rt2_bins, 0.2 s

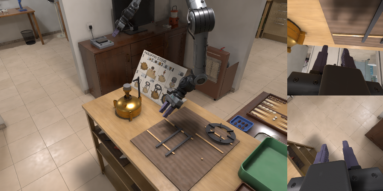R 412 -302 313, 64 -6 -76, -9 -100 0, 36. L 188 535 122, 63 15 -76, -24 97 -1, 34. Base. Camera 416 1341 854, -12 -80 -59, -99 16 -2

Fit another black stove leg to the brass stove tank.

0 128 128 128 128 128 128 158 116 156 113 128 130 158 162 128 128 128
